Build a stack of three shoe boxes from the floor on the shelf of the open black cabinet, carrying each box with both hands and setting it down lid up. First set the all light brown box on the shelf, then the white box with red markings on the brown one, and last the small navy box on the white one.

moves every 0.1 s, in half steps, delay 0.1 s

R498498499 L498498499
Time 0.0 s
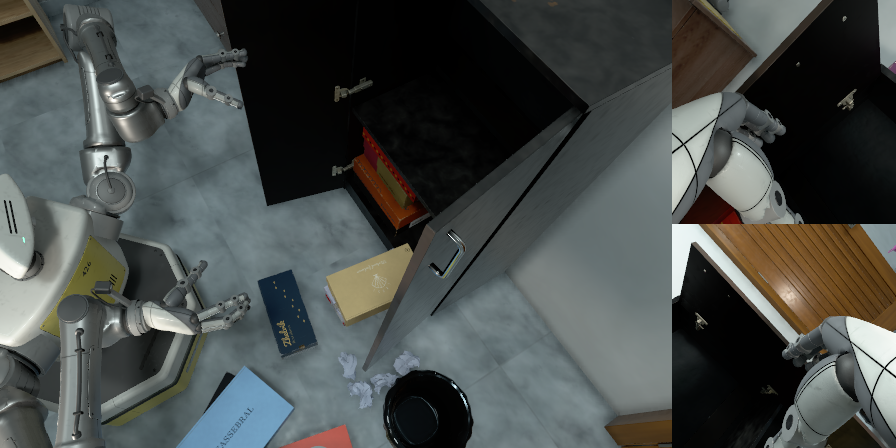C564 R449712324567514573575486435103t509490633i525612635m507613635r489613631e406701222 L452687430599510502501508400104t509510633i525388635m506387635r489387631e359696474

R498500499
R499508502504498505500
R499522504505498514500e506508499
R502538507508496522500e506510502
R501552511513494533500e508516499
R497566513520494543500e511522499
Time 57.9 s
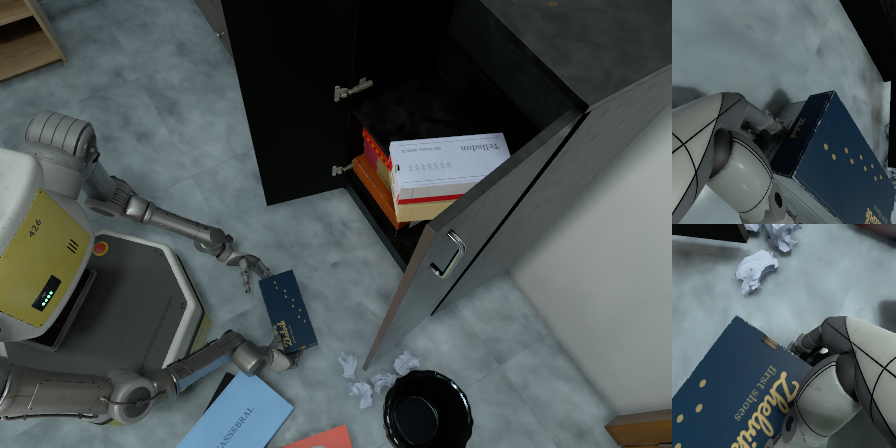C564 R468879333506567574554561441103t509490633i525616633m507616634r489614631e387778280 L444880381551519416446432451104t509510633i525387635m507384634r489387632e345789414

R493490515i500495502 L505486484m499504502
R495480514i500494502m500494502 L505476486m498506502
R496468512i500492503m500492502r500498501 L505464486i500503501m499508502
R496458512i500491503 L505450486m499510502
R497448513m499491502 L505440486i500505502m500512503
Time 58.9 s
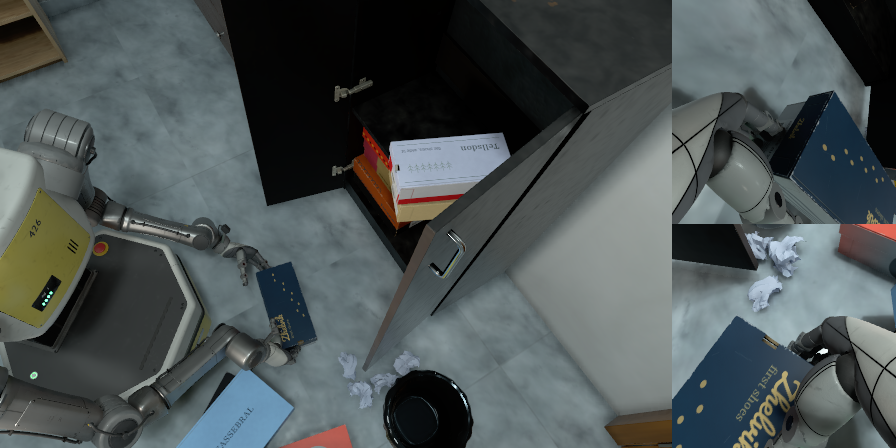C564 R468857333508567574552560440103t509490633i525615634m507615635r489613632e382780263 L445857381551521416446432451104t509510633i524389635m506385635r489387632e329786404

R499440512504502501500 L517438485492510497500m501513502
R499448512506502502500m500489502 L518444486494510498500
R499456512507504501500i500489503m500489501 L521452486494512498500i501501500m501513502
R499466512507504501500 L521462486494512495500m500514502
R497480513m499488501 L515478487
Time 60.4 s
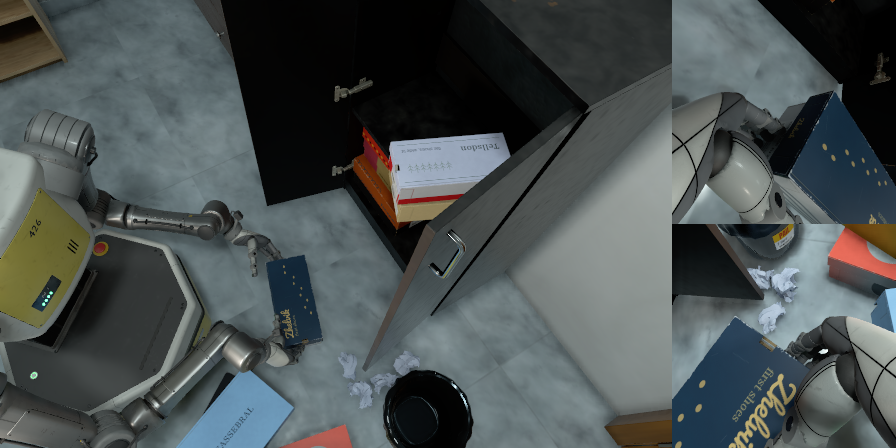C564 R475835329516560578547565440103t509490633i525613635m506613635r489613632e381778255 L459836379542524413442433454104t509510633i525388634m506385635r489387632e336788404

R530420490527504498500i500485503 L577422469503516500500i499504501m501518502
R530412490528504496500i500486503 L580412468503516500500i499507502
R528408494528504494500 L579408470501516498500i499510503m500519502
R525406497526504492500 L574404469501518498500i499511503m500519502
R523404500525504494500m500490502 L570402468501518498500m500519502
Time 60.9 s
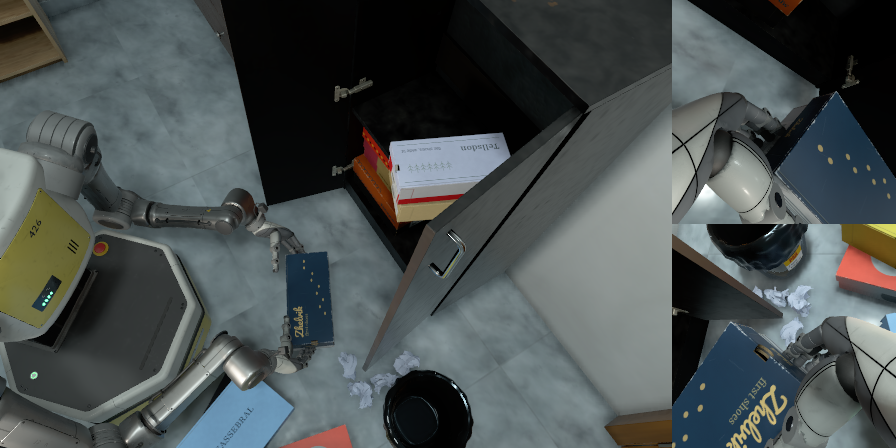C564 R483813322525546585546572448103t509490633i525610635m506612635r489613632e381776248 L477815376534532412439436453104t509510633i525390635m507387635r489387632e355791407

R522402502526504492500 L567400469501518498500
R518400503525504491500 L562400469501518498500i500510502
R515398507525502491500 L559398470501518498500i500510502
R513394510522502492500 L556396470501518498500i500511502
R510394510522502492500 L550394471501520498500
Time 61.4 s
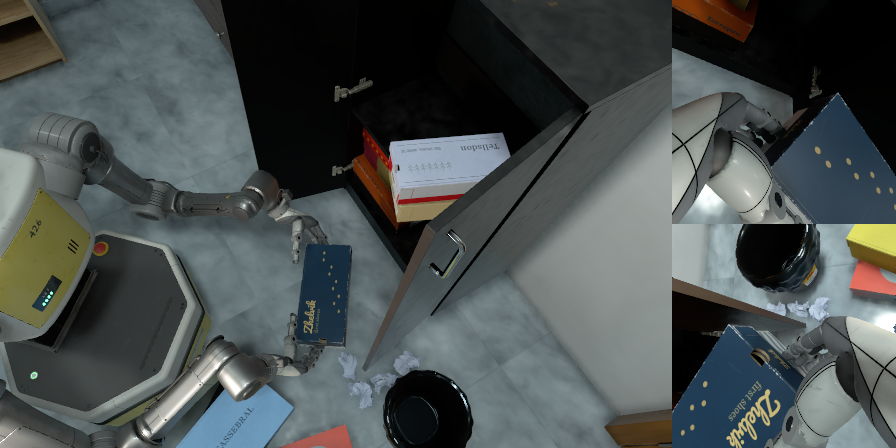C564 R488788318534532588547576454103t509490633i525610636m506613635r489613632e383774245 L493790373526538411434440455104t509510633i525391635m507389636r489387632e380789413

R509390512523502490500 L546394470500520500500
R507388513521502489500m500489501 L543392470500518500500m499515501
R505388516519502489500 L539390472498518499500
R502388520519502489500i499490502m500489501 L536390473498518499500
R501386521519502489500 L534390473500520500500i500511503m500514501
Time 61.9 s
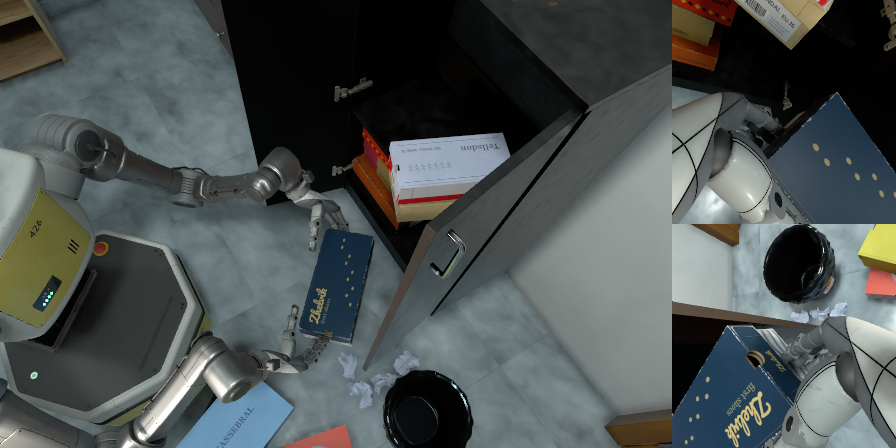C564 R491760316543521588548576457103t509490633i525607636m506612635r489613632e387771246 L505763371518542411429443458104t509510633i524390635m507389636r489387632e406780418

R501386521517500491500 L531390473500520500500
R502386524516500489500m501490503 L528388476498518499500m500514501
R505386526517500488500m501491503 L529388479498518499500
R508386532517500488500 L531390486500518500500
R513386538517498488500m501491503 L535392491500516500500m499514501
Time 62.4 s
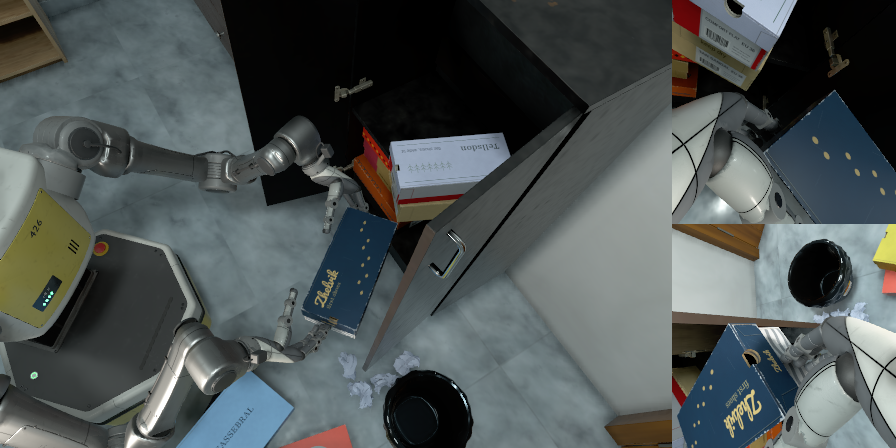C564 R492732317550512586551576459102t509490633i524605637m506612635r489613632e398765249 L514735370510546412425446463104t509510633i525388635m507388635r489387632e430763421

R519390545515498487500 L537392498500514497500
R524396551515496487500 L538398507500514497500
R530400559515494487500 L542402517501512498500
R540408569513492487500 L545414530500508500500
R549422581513490487500i500497501 L547426544500504500500
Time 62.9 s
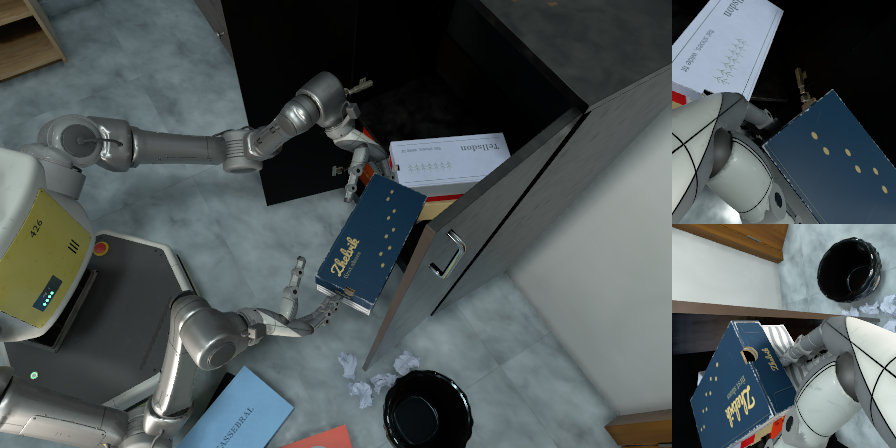C564 R499707327552504585555575463101t509490633i524602637m506613635r489613632e413753259 L526710377507550414422449464104t509510633i524387635m506387635r489387632e447741424

R557438592511486489500 L549444558498500499500
R565458599513482490500i499500500m501490502 L547464570498498499500
R570476602512480491500i500501499 L545484576498494499500
R570494605510480490500i500503499 L543500579497492500500
R570504605509480492500i500505499m501492503 L540510579497492500500
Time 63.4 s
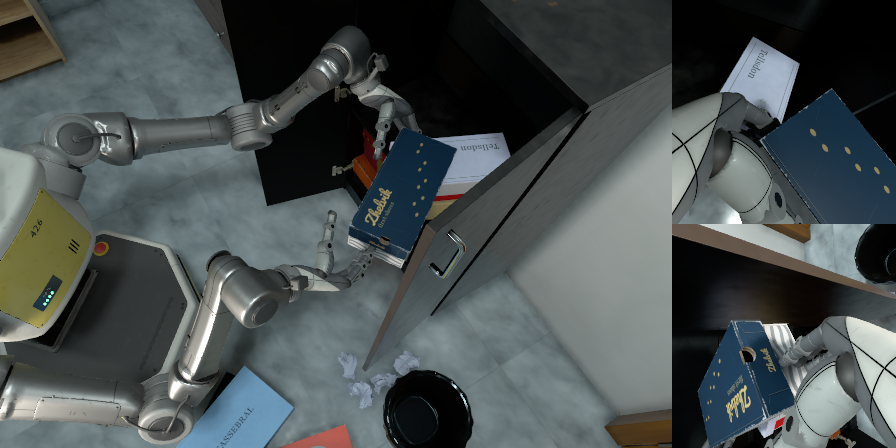C564 R515698347544499590562573471099t509490633i524601637m507611635r489613632e423740273 L540703400515552416424451457104t509510633i524386634m506387635r489387632e450727431

R570508605511480493500i500502500m501493503 L540512579497490500500i501516504
R567508603509482495500i500507498 L541514575497490500500
R562508596509482495500i501507498m501493503 L539516568497492500500
R557508590509484495500i501507498m501493503 L535518560497494500500
R552510583509486495500m500494503 L534518551497496500500m500515502
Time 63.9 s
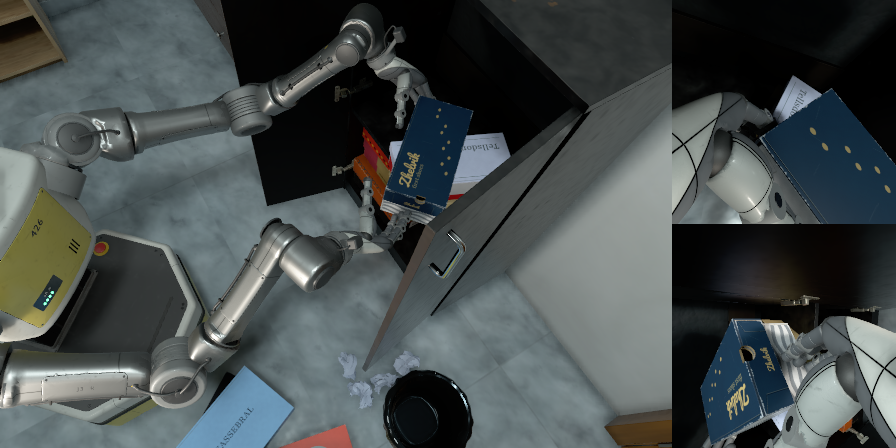C564 R533702368532498595566572479103t509490633i525611635m507612635r489613632e430726288 L552707423525553419430452447104t509510633i525386634m506387635r489387632e450720437

R546512574509488495500 L532520540497498500500
R539518561509490495500i500501500 L532526524497500500500
R529524548508492496500 L528532509
R517528536 L520538498
R506528528 L511536489
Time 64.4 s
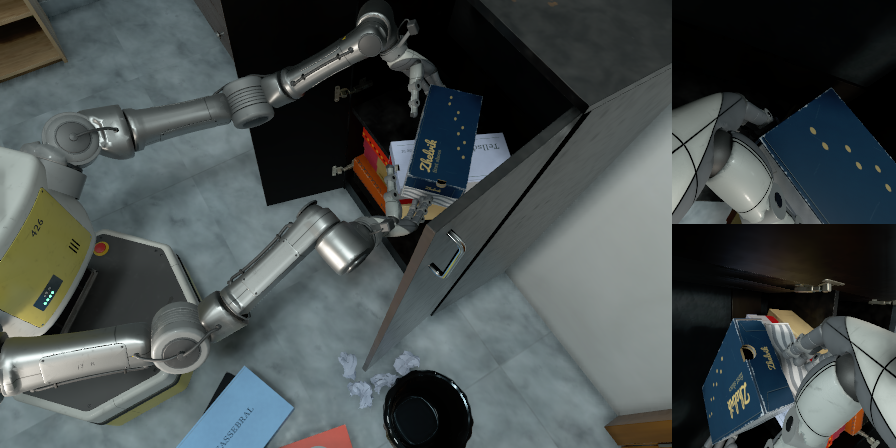C564 R544710378529497596567572482103t509490633i525613635m507613635r489613632e431713300 L561714434528554420432453444104t509510633i525386634m507387635r489387632e451714437

R497522523 L504530485
R492514519 L499522482m499515502
hold
hold
L498508480495506504500
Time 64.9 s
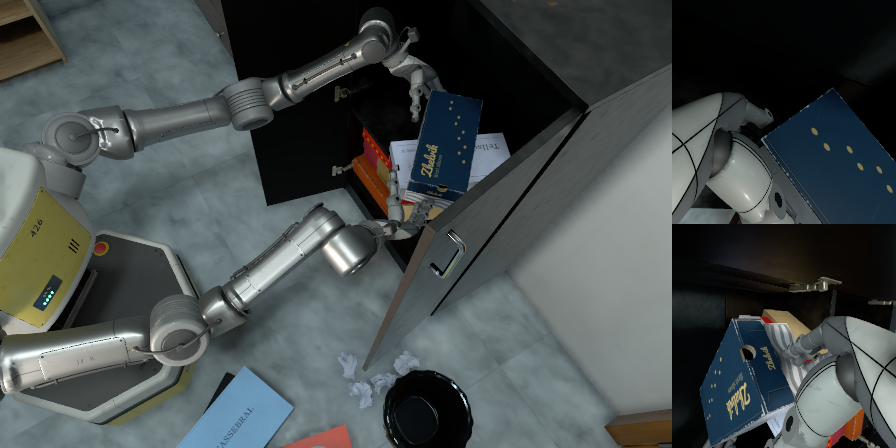C564 R545714378529497596567572482103t509490633i525613635m507613635r489613632e431713302 L562718434529554421431454444104t509510633i526387635m507388635r489387632e451716436

hold
Rm499492502 Li499515503
R492494514507494498500 L497506485495504504500
R495496504504498498500 L496506495499502502500i498514503
R493496492501500498500m499494502 L495506506500502500500m498512501
R489496481 L499504514i498512503
R483494477m500499501 L500498520i499507501m499503500
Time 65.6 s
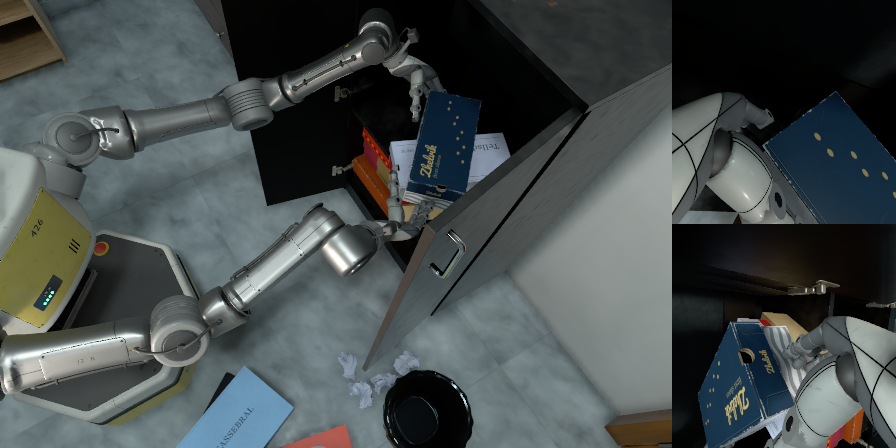C564 R545714377531499595567571480103t509490633i525613635m506607637r489613632e431716300 L562719436530554422432455443096t509510633i525398637m506399637r489387632e451716437

R475490480m500503499 L491490521499498502500i500499500m500493499
R463484492503496500500m500506498 L481484518499492502500i501488498m501488499
R453480499 L476480514499484504500i501486497m501489499
R447478500500496500500 L479478511501476506500
R443480502500496500500 L485478506501470506500
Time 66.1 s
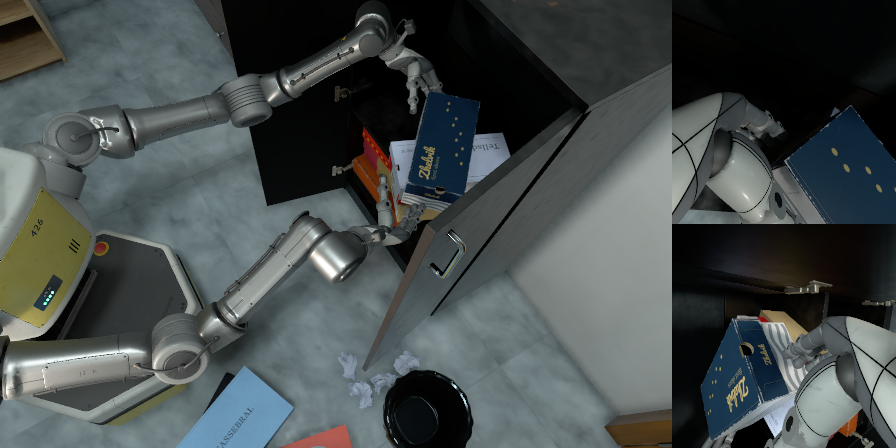C564 R538712374529497596567572482103t509490633i525613635m506611636r489613632e429724295 L560717441533554423436453440103t509510633i525392636m506390636r489387632e449716439

R443480502500494500500 L489482504499466507500m500499500
R444484500499494502500m501501500 L489484501499462507500i500499500
R447484497499494502500 L478490493500462503500
R446482491 L453500479502464497500
R450484486500494500500 L431514465504468488500
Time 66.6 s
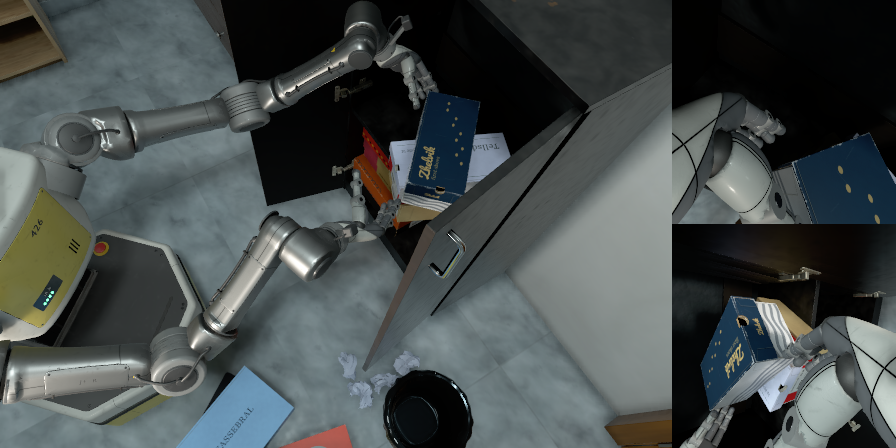C564 R523708374525498597567572484103t509490633i525613635m507613635r489613632e425735290 L556713442555556438463450422104t509510633i525388635m506388636r489387632e446727439

R461488482497494500500 L411524451506476482500
R475492480 L403534442506486476500
R482494478 L404540438507492475500
R484494478498498499500 L410546433508496473500
R483494479 L422552424506498472500
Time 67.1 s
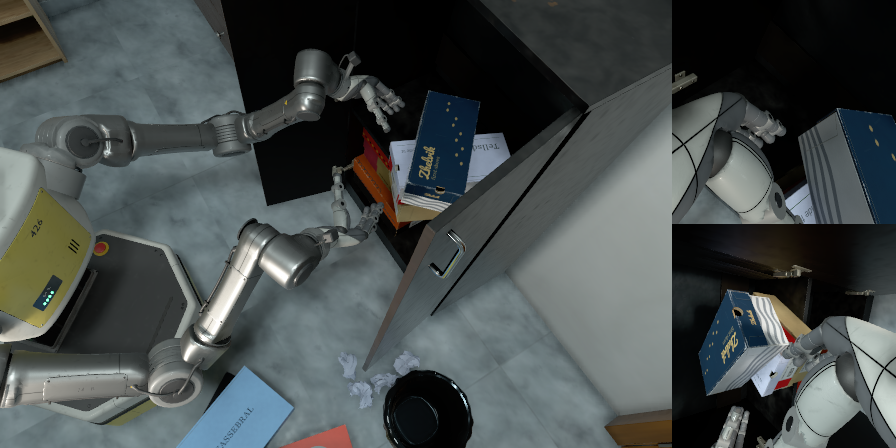C564 R515706369523500597567572484103t509490633i525613635m507613635r489613632e424739285 L534720430575547453470461413104t509510633i525389635m506388636r489387632e428756436

R481494482 L437558415506498472500
R478498483499498502500 L454562409505496471500
R477498484 L473566404504496472500
R474496488 L493568401502496474500
R475496490 L505570402502498474500
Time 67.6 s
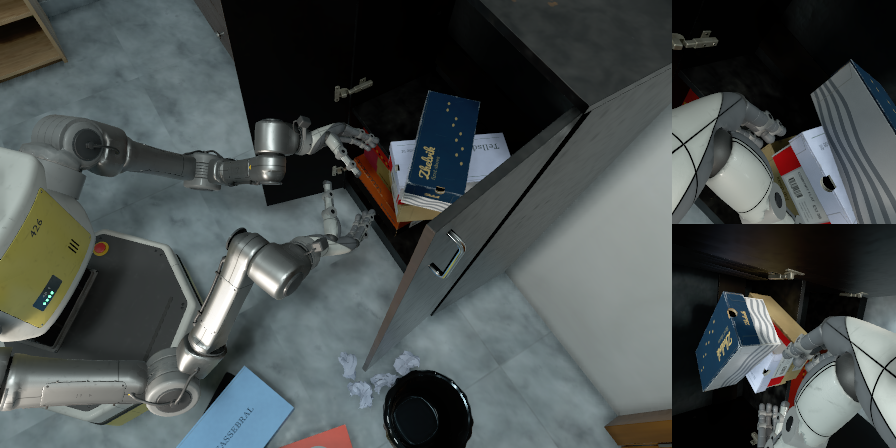C564 R510705365522501598567572484103t509490633i525613635m507613635r489613632e422742282 L522735408586529459465474410104t509510633i525389635m506388636r489387632e409779419

R472498491 L510572409499500472500
R471498492 L510576422498502470500
R469498494 L505578441498504470500
R471500492 L499572462496508472500
R476500492500498500500 L493564482497510475500
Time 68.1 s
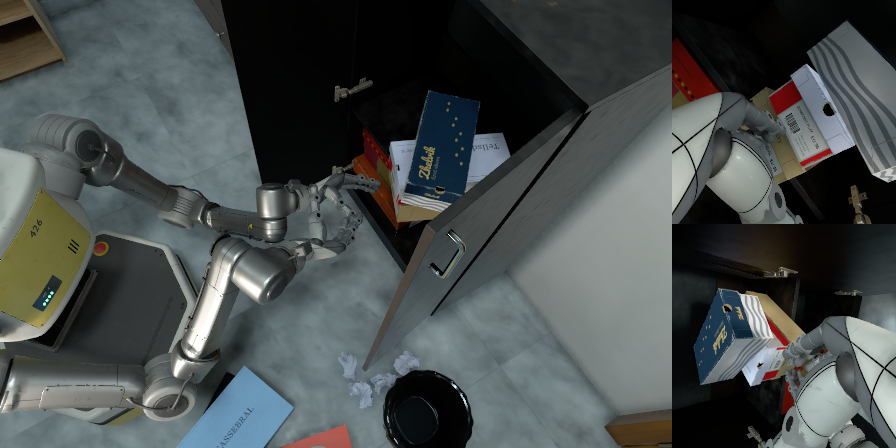C564 R502705363522501598567572484103t509490633i525613635m507613635r489613632e420746280 L524753389591506458460482410104t509510633i525389635m506388636r489387632e392788400

R481498492 L491554495496510479500
R484498495 L490544503495508484500
R488498496 L491530505497506488500
R492498497 L494514505498504493500
L497502500500502497500
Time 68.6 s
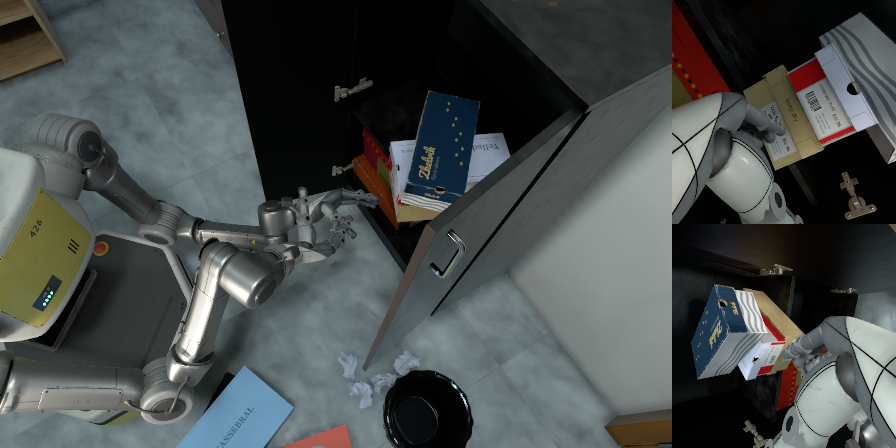C564 R498705362521501598567572485103t509490633i525613635m507613635r489613632e419748279 L522764388587491452451486414104t509510633i525389635m506388636r489387632e384791393

hold
hold
L506496502
L521494506
L533492510
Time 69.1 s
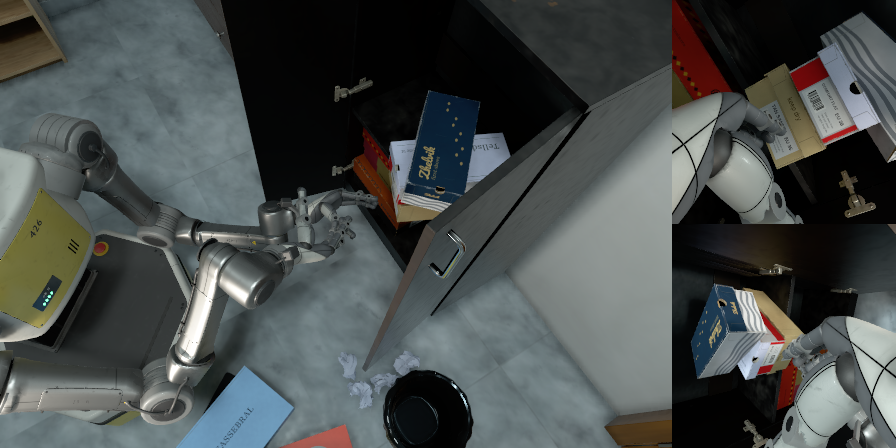C564 R498705362521501598567572485103t509490633i525613635m507613635r489613632e419748279 L523764388587491451451486414104t509510633i525389635m506388636r489387632e386790392

L535490510
L533490510
L528494509
L524494508
L521496506
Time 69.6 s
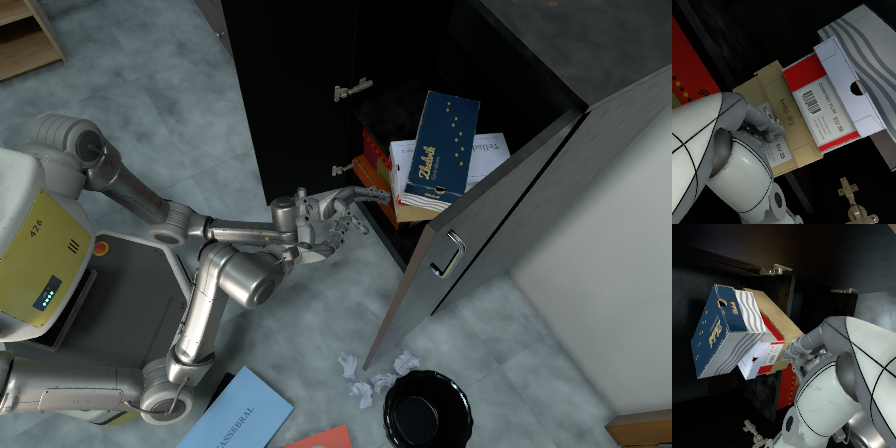C564 R498705362521501598567572485103t509490633i525613635m507613635r489613632e419748279 L532763391587491451450487414104t509510633i525389635m506388636r489387632e394788393

L519496505
L522498504
L524498506
L525498507i500497499
L524498508
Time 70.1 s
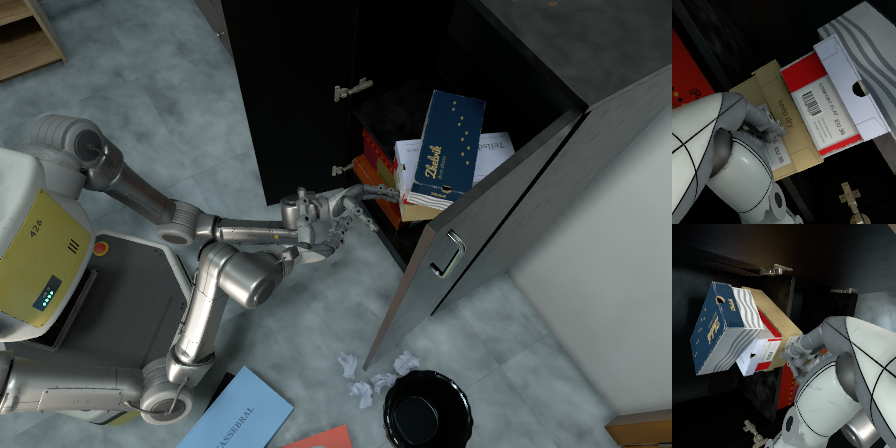C564 R498705362521501598567572485103t509490633i525613635m507613635r489613632e419748279 L538763393587491452451487414104t509510633i525390636m506388636r489387632e399786392

L525496507
L524496506i500497499
L524496506
L522498507
L522498507
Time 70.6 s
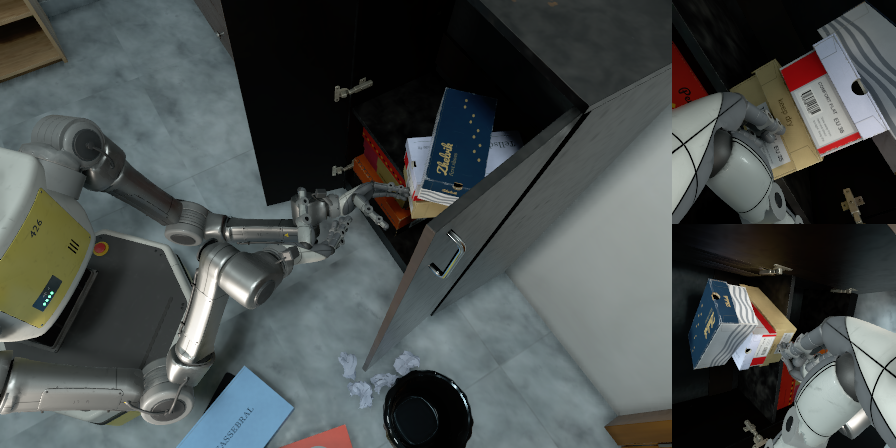C564 R498705362521501598567572485103t509490633i525613635m507613635r489613632e419748279 L545763395587490452451487414104t509510633i525387635m506388636r489387632e406784391

L519496505
L518496503
L516496505i499499500
L515498504
L510498503
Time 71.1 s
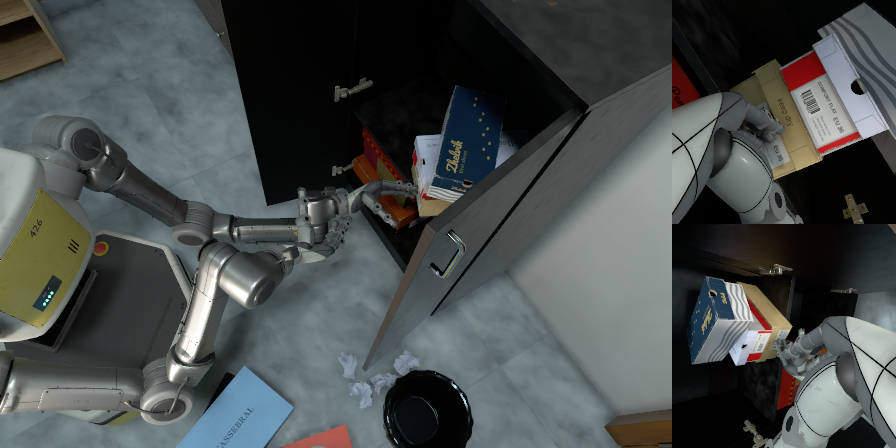C564 R498705362521501598567572485103t509490633i525613635m507613635r489613632e419748279 L549763396587491452451487414104t509510633i525387635m506388636r489387632e410782389

hold
hold
L498498499
L479496494i501495499
L453496486
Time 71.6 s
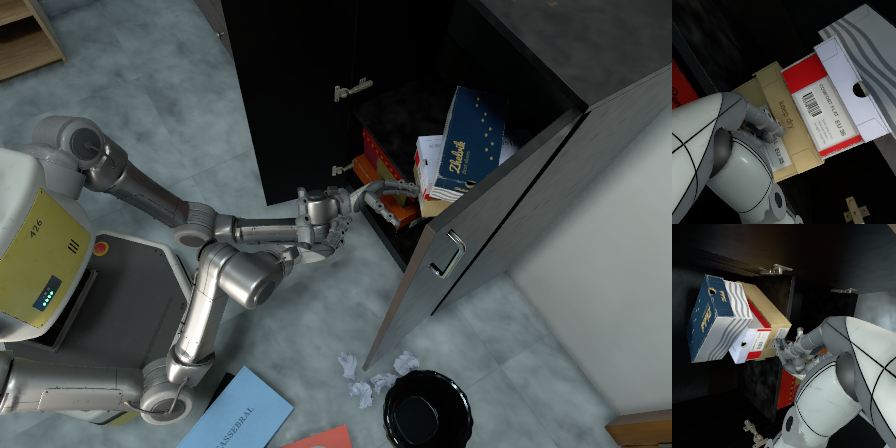C564 R498705362521501598567572485103t509490633i525613635m507613635r489613632e419748279 L550763396587491452451487414104t509510633i524388635m506388636r489387632e410782389

L426494478i501500500
L414490474i500502501
L410488473
L414488474
L422488477
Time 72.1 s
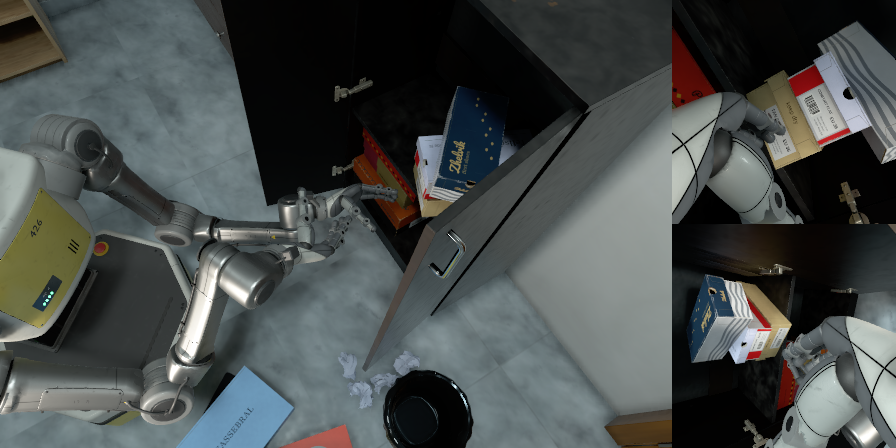C564 R498705362521501598567572485103t509490633i525613635m507613635r489613632e419748279 L531762391587491452451486414104t509510633i525388635m506388636r489387632e390789392

L432488480
L442488483
L453488486
L469490491
hold
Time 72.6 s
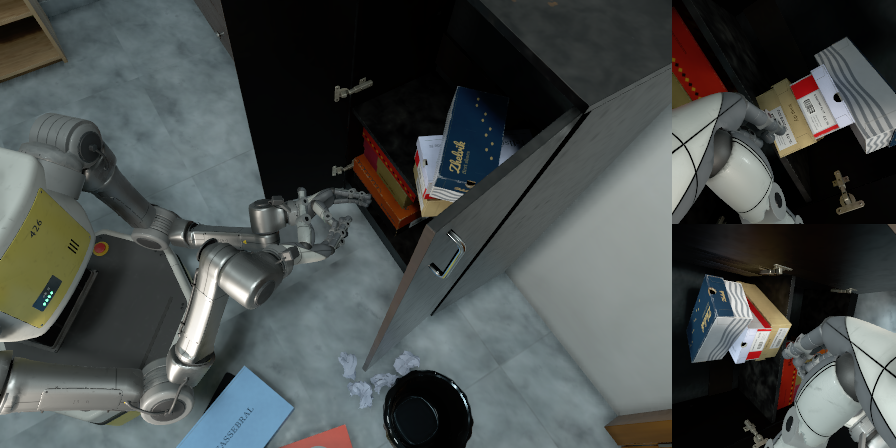C564 R498705362521501598567572485103t509490633i525613635m507613635r489613632e419748279 L515759387587491452451486414104t509510633i525388635m506388636r489387632e378792390

hold
hold
hold
hold
hold
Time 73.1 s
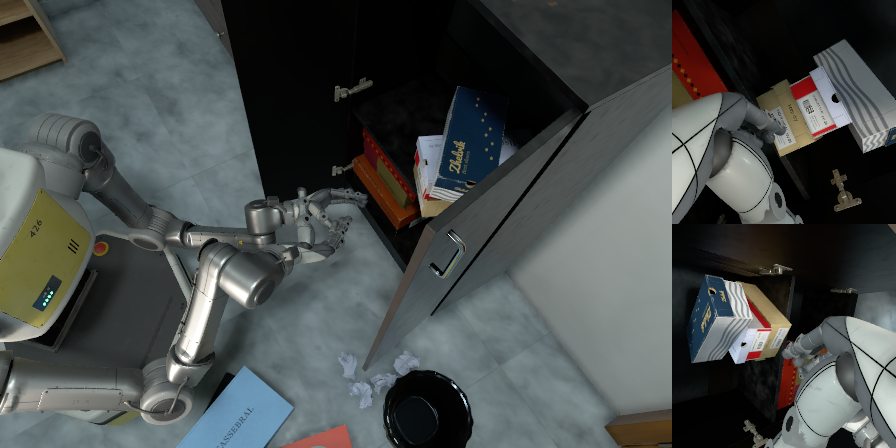C564 R498705362521501598567572485103t509490633i525613635m507613635r489613632e419748279 L515759386587491452451486414104t509510633i525388635m506388636r489387632e378792390

hold
hold
hold
L498498499
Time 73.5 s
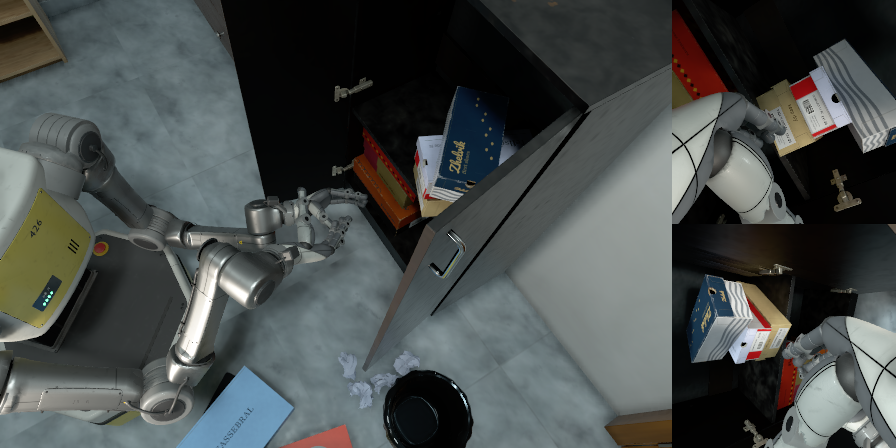C564 R498705362521501598567572485103t509490633i525613635m507613635r489613632e419748279 L515759386587491452451486414104t509510633i525388635m506388636r489387632e378792390

done
